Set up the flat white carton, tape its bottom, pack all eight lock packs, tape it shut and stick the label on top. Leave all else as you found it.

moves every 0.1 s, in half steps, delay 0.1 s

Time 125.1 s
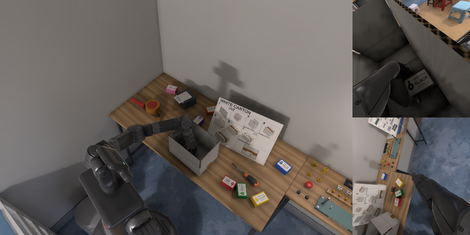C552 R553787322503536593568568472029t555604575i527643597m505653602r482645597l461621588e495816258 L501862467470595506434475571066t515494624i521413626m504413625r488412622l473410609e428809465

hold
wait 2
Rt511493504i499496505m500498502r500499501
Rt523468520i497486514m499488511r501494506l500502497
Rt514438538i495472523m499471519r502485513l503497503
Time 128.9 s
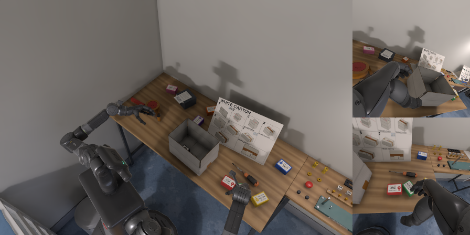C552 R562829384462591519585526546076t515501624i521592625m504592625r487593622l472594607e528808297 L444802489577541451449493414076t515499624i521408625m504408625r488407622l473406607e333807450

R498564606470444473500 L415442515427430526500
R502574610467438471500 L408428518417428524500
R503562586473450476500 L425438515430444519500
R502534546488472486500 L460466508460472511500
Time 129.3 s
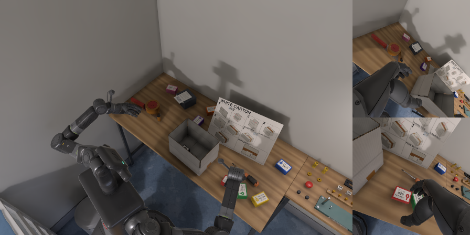C552 R562841404476596487566526570076t515501624i521592625m504592625r487593622l472594607e531807321 L428792493589536473496446416076t515499624i521408625m504408625r488407622l473406607e327800446

hold
hold
L501496496
L500498497500500500500
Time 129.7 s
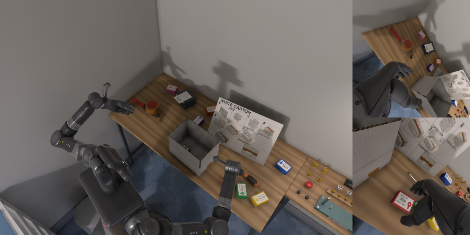C552 R563846409484597479559526577076t515501624i521592625m504592625r487593622l472594607e530806328 L423787494591536478509432427076t515499624i521408625m504408625r488407622l473406607e327796449

L500498500
R502500501
R503500502
hold
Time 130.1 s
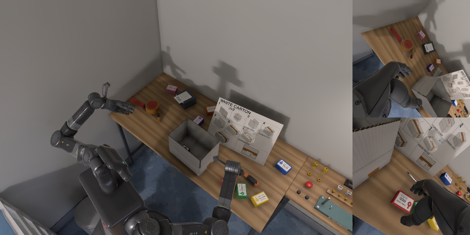C552 R563846410484597480559526577076t515501624i521592625m504592625r487593622l472594607e530806328 L423787494591536478509432427076t515499624i521408625m504408625r488407622l473406607e327797449

hold
hold
R502540501
R502580504t500503500i500497500m500497500r500497500l500498501
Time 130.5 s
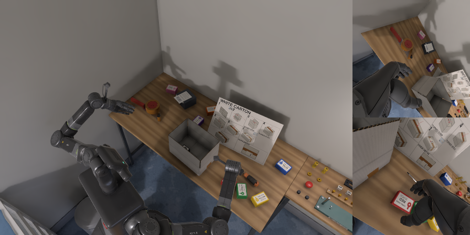C552 R563846410484597480559526577076t515501624i521592625m504592625r487593622l472594607e530806329 L423787494591536478509432427076t515499624i521408625m504408625r488407622l473406607e327797449

R500600503t500504500m500499500
R503580502t500510501i500495501m500498500l500498501
R503548500t500501500i500499500
R501520498
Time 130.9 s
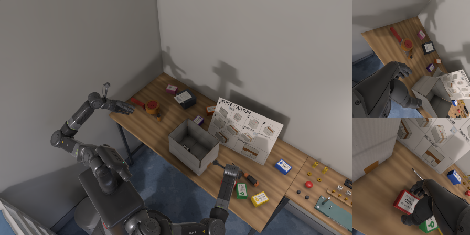C552 R563861411484597480559526577069t515506624i521589625m504591625r488590622l472592608e527812330 L423787494591536478509432427076t515499624i521408625m504408625r488407622l473406607e327797449

hold
Rt500502500i500498500m500497500r500497500l500494501
Rt500505500i500495500m500495500r500495500l500492501
Ri500495500m500495500r500495500l500493501
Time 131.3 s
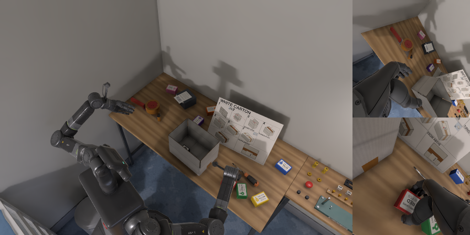C552 R563864411484597480559526577067t515506624i521587625m504588625r488589622l472588609e526813330 L423787494591536478509432427076t515499624i521408625m504408625r488407622l473406607e327797449

Rt500504500i500495500m500495500r500495500l500495500
Rt500504500i500495500m500495500r500495500l500495500
Rt500504500i500495500m500495500r500495500l500496500
Rt500499500i500495500m500495500r500495500l500496500
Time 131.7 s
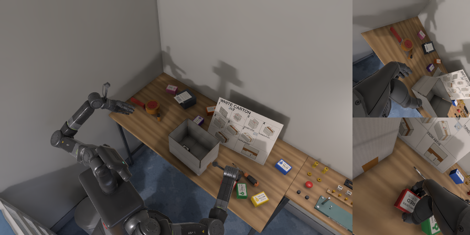C552 R563864411484597480559526577056t515511624i521581625m504582625r488582622l472580609e526813330 L423787494591536478509432427076t515499624i521408625m504408625r488407622l473406607e327797449

Rt500502500i500499500m500499500r500495500l500499500
Rt500510500i500497500m500499500
Rt501518498i500494499m500498499r500498500
Rt501520498i500492499m500497499
